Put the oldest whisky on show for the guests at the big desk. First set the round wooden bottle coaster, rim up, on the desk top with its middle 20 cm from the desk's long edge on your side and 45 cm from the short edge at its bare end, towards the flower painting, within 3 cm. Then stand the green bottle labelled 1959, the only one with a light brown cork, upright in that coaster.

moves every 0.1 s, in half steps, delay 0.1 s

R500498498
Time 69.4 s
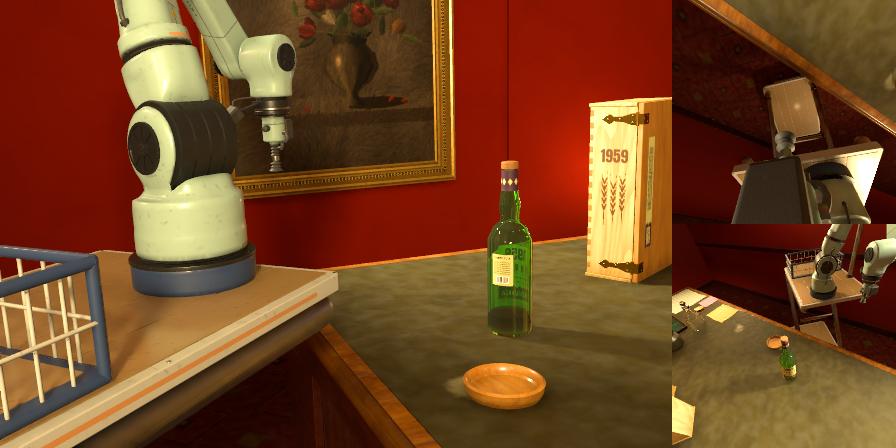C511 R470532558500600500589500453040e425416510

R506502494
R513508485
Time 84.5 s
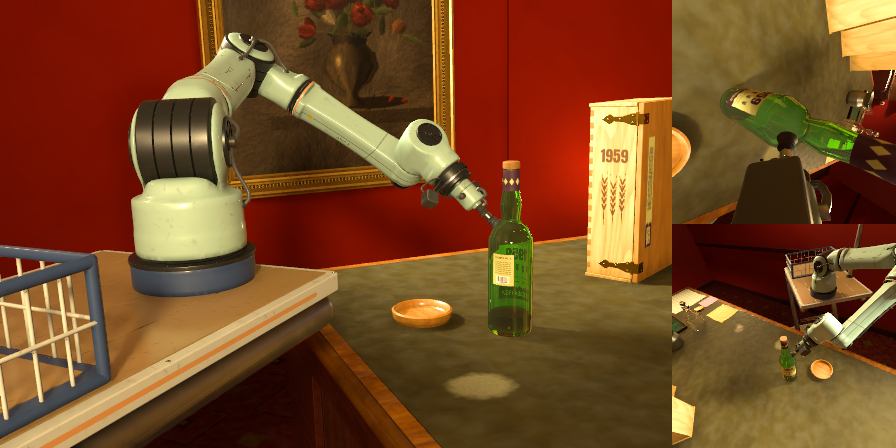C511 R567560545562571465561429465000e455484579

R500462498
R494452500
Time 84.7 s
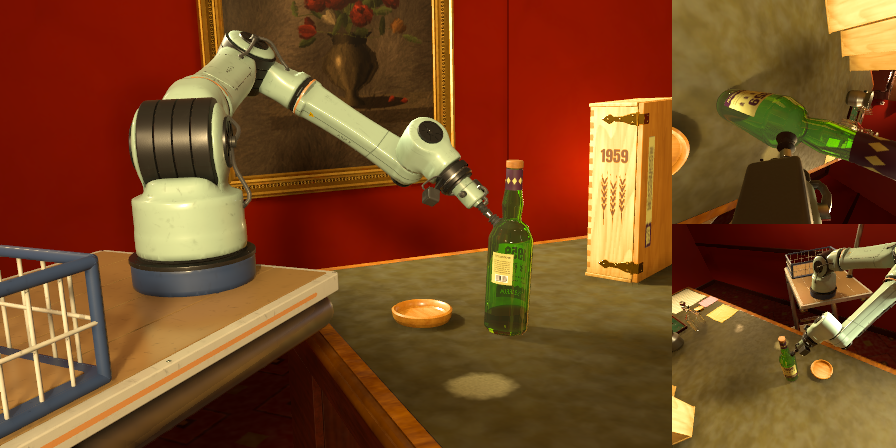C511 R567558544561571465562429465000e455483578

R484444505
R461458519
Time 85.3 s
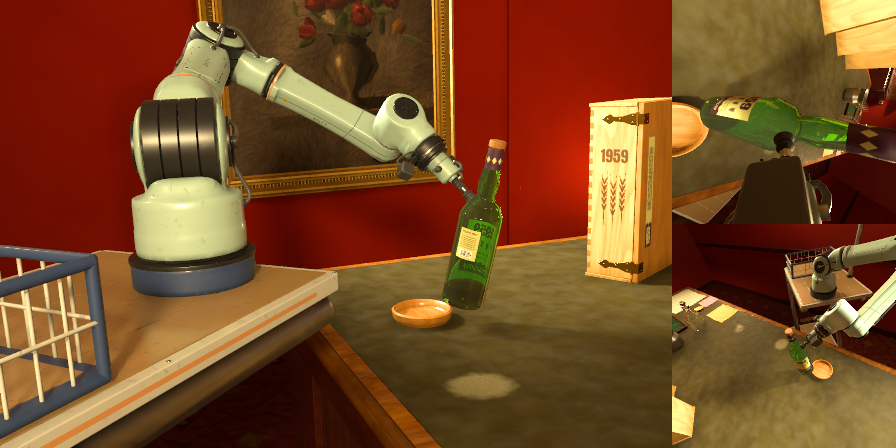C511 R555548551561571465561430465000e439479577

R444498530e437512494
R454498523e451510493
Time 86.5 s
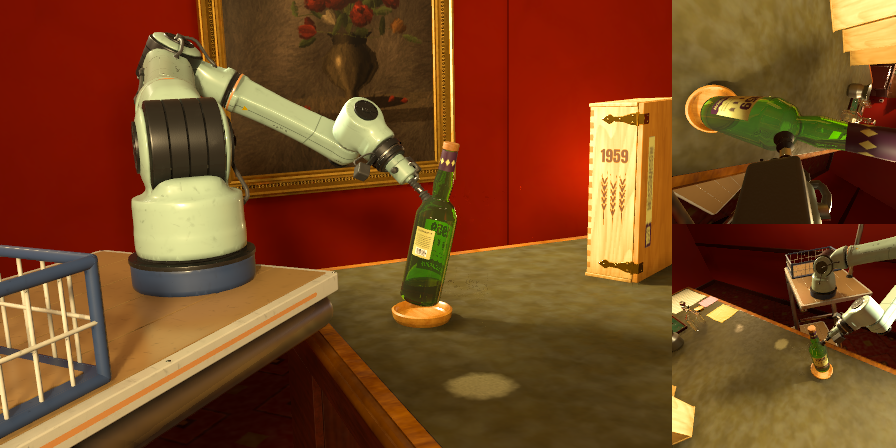C511 R539549561561571465561429465000e421482575

R504516498
R504520498
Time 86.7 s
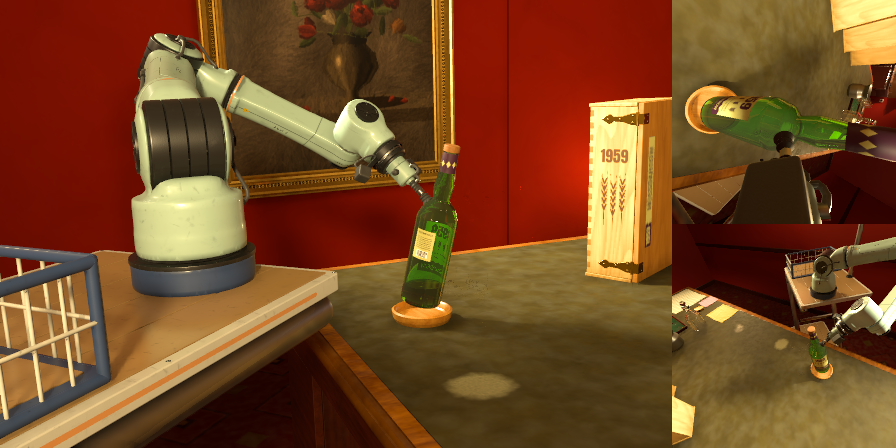C511 R539551561561571465561429465000e422483576

R504518498
R502514498
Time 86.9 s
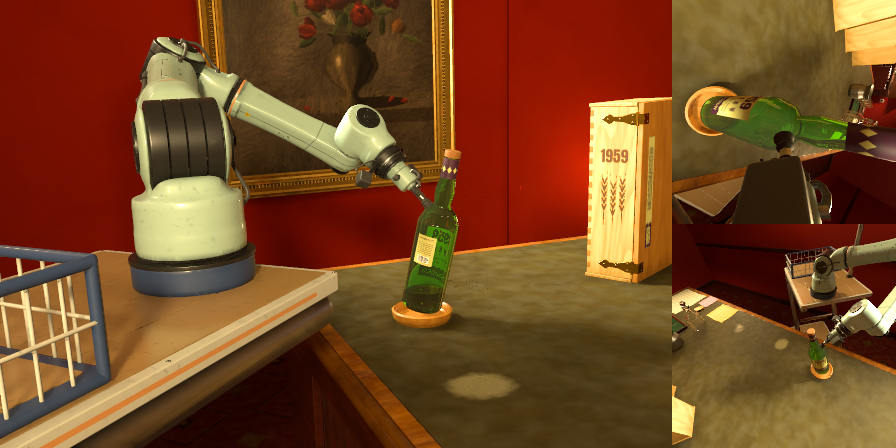C511 R540553561561571465561429465000e423485576

R500508498
R498502498
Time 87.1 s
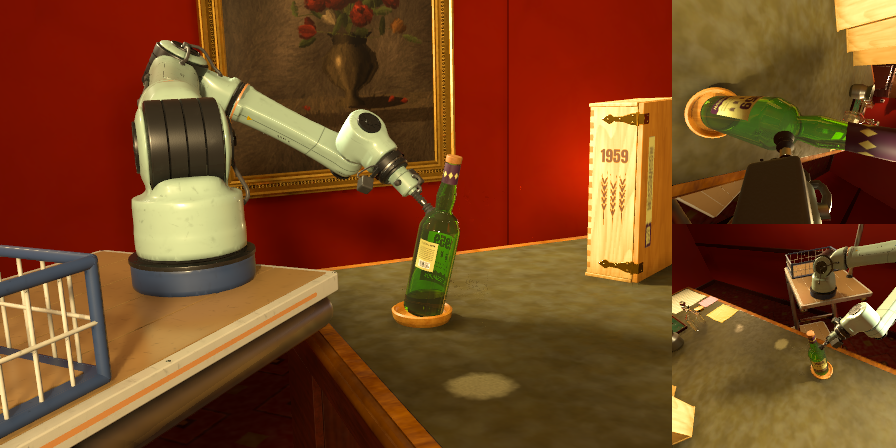C511 R540555561561571465561429465000e423486577

R494502500
R486504505
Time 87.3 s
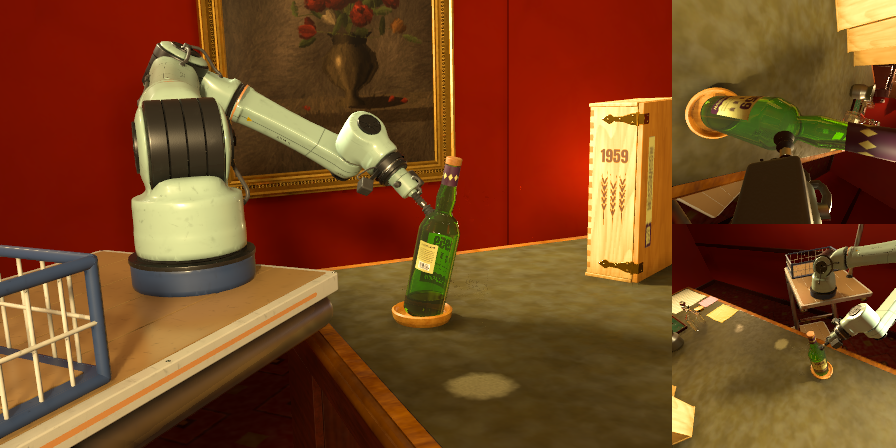C511 R540556561562571465561429465000e423486577

R476506508
R471508510
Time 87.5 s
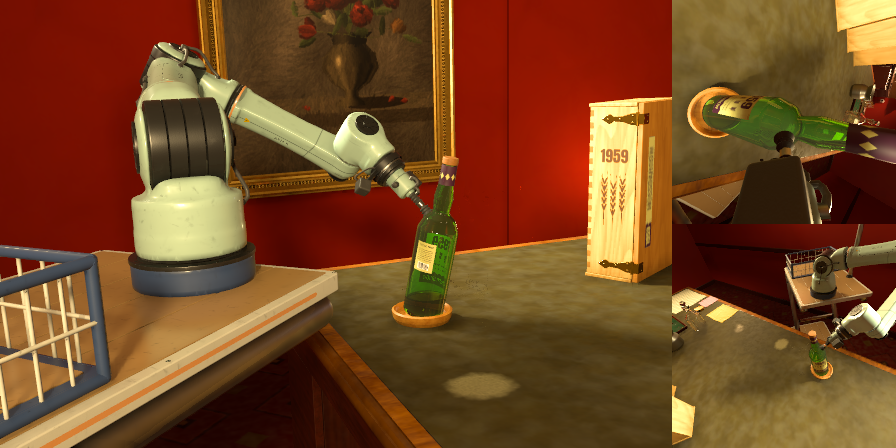C511 R538556562562571465561429465000e422487577

R471508512
R473508512
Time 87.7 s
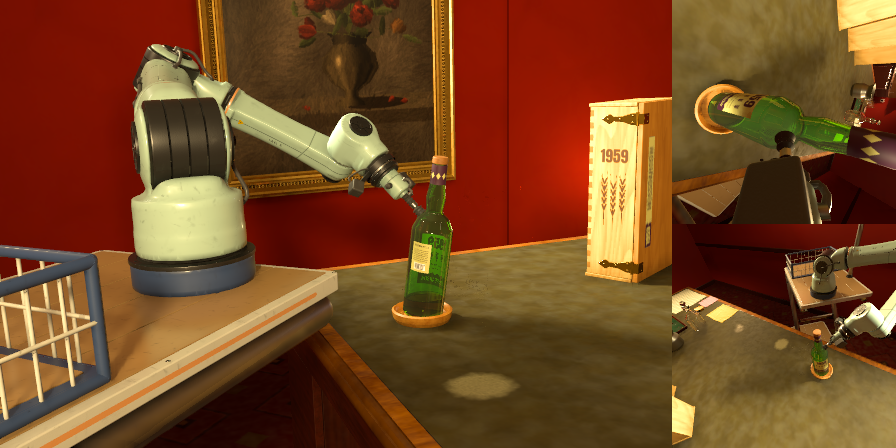C511 R535557563562571465561429465000e418488576

R476508508
R484506505
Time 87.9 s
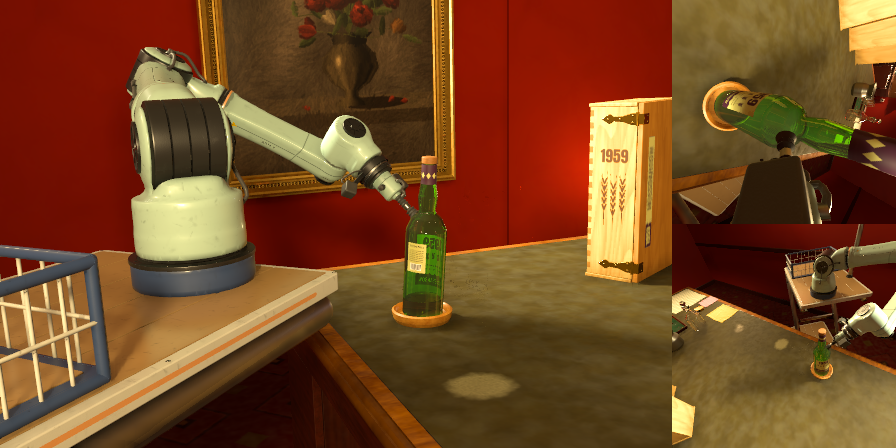C511 R532558565562570465561429465000e415489575

R494502500
hold
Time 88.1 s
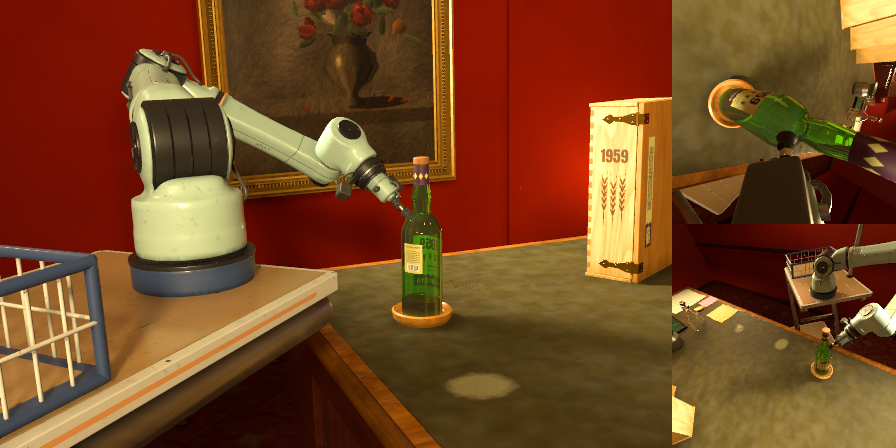C511 R530558566562570465561429465000e413490575

hold
R502502496500500500530
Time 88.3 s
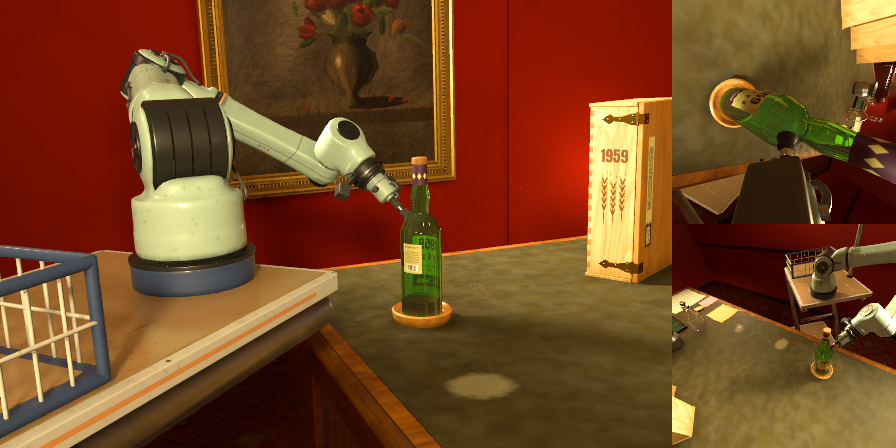C511 R530558566562570465561429465000e413490575

hold
R502502498500500502500
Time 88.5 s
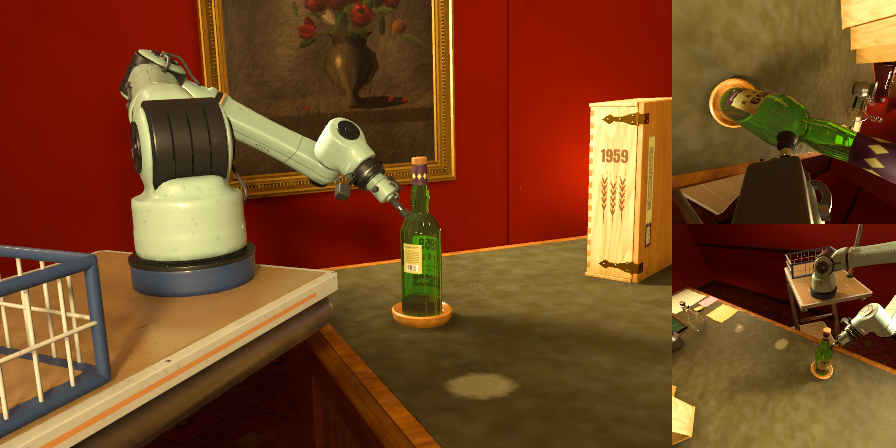C511 R530558566562570465561429465000e413490575

hold
hold
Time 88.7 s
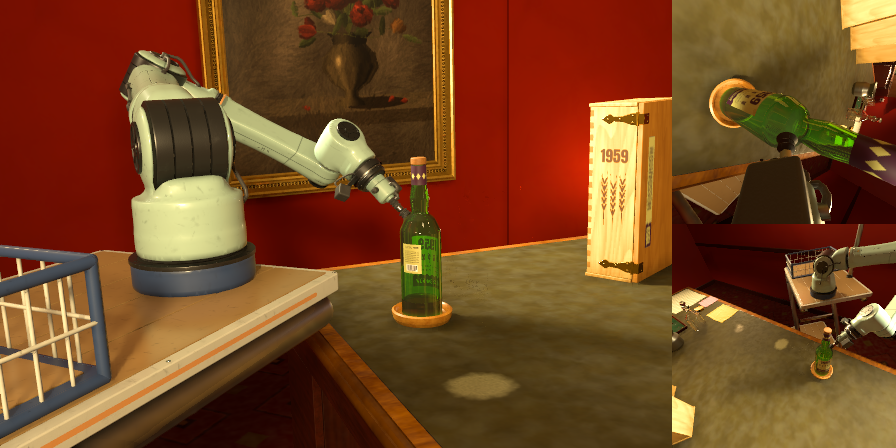C511 R530559566562570465561429465040e413490575

hold
R498496498
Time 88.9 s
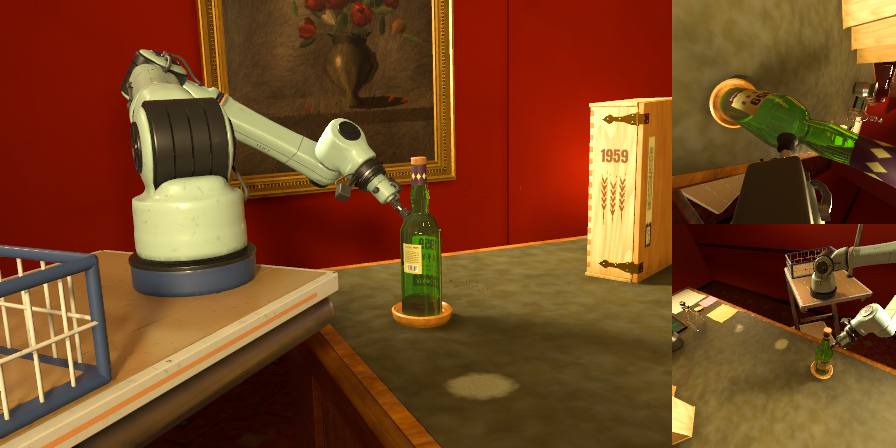C511 R530559566561571465561429465040e413490575

R492490501
R484482505
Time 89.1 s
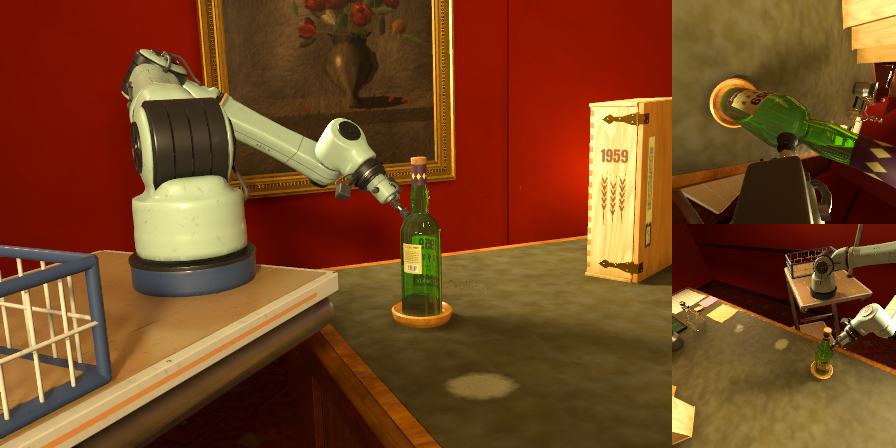C511 R530559566561571465561429465040e413490575

R475474512
R463466519
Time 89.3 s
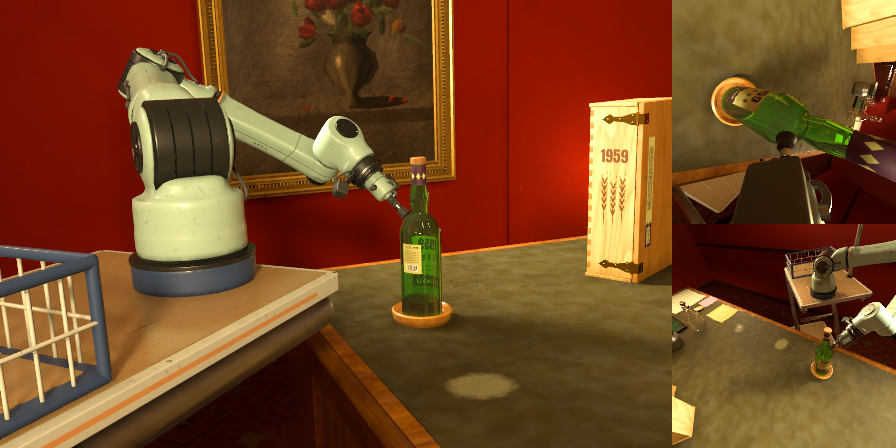C511 R528557567561571465561429465040e412489574

R450458526
R440456532
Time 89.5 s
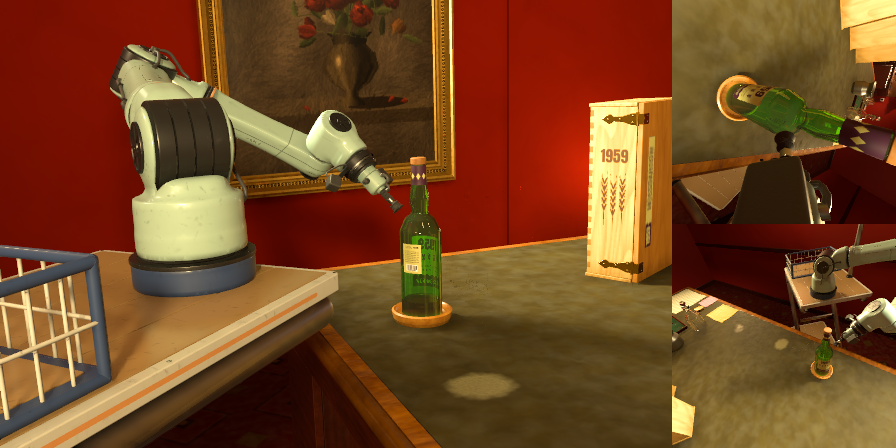C511 R524554569561571465562429465040e408487572

R432458537e440494468
R436462535
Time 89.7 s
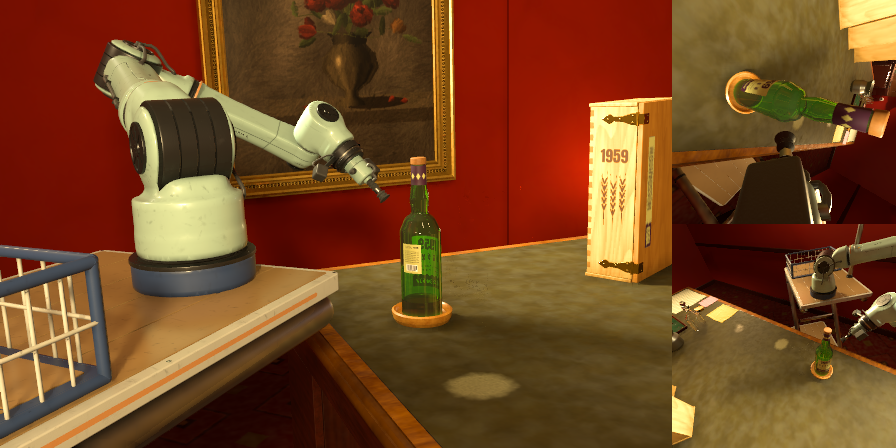C511 R518549573561571465562429465040e402485568

R448470528
R461478519
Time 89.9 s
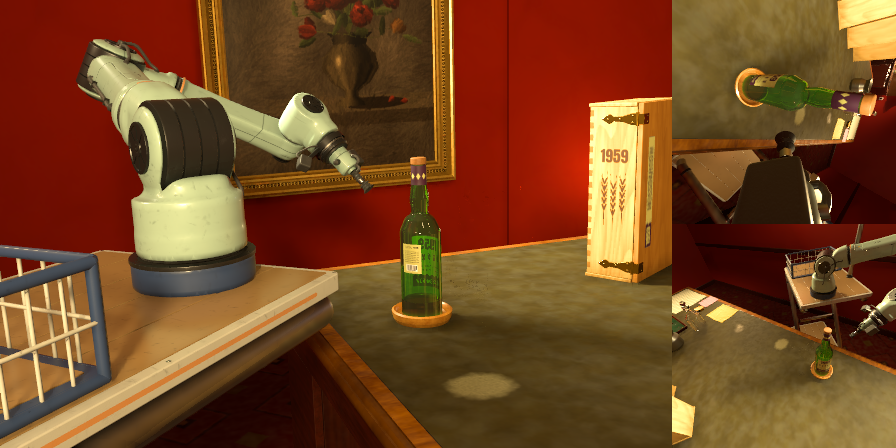C511 R511545577561571465561429465040e396484565

R475486512
R486492507
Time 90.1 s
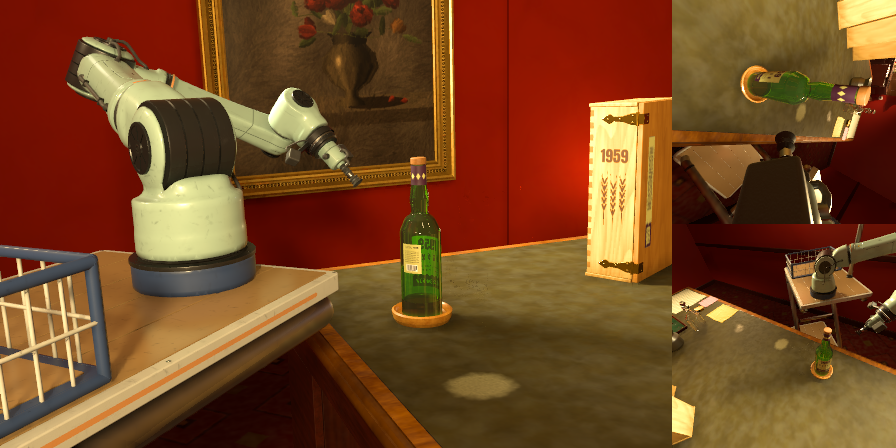C511 R506542579561571465561429465040e392484563

hold
hold
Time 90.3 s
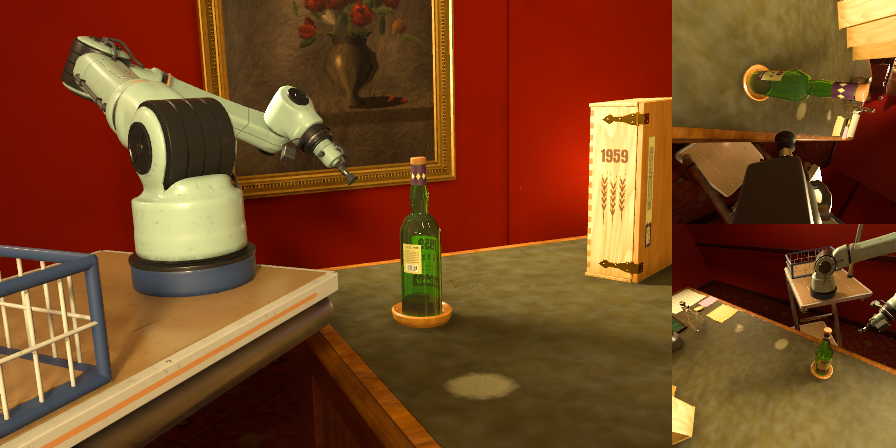C511 R505542580561571465561429465040e391483562

R500498496
hold
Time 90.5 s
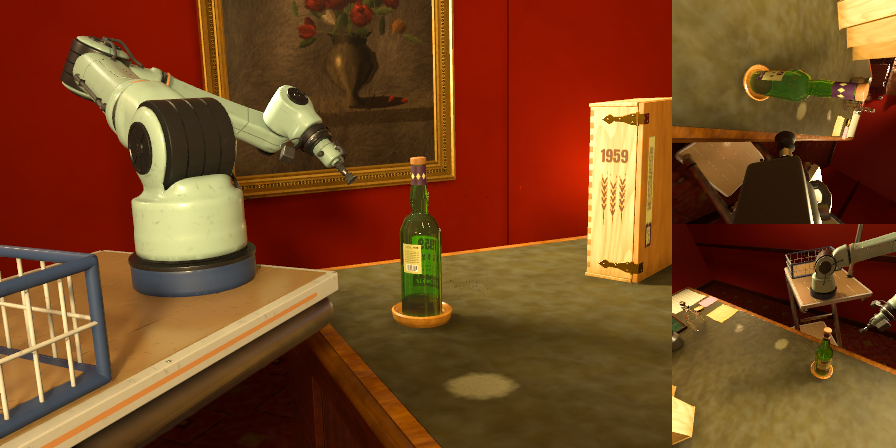C511 R504542580561571465561429465040e391483562

hold
hold
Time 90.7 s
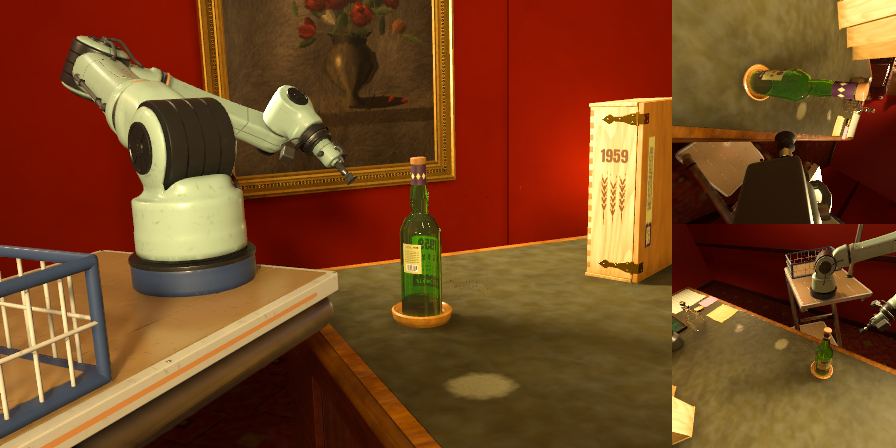C511 R504542580561571465561429465040e391483562

hold
hold
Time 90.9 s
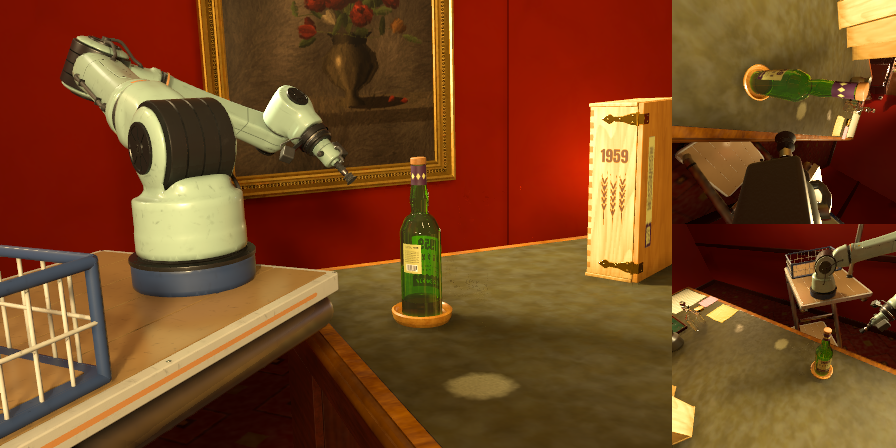C511 R504542580561571465561429465040e391483562

hold
hold
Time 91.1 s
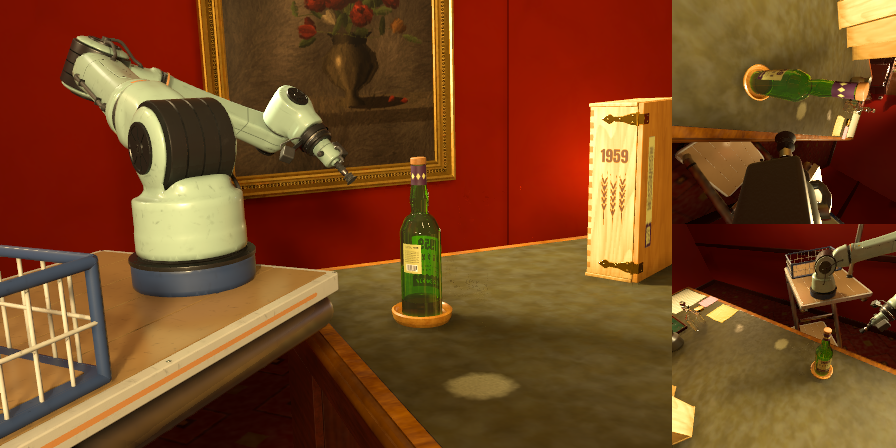C511 R504542580561571465561429465040e391483562

done
